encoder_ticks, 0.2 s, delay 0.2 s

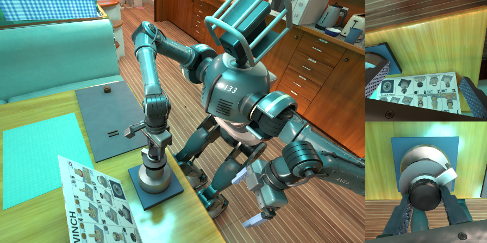R joints 123 0 -115 85 -53 72 64, 423 57 206, 0 0 -100, 13 -99 0, 44. L joints 94 99 -67 131 107 -91 4, 317 358 254, 29 -18 -94, 50 86 -1, 110. Torso joints 279. Base. Camera 630 449 772, -45 -57 -68, -83 55 9
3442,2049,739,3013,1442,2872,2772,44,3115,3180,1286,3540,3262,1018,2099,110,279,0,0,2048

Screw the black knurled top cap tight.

3518,2005,645,3002,1560,2802,3280,34,3115,3179,1287,3539,3262,1017,2099,110,279,0,0,2048
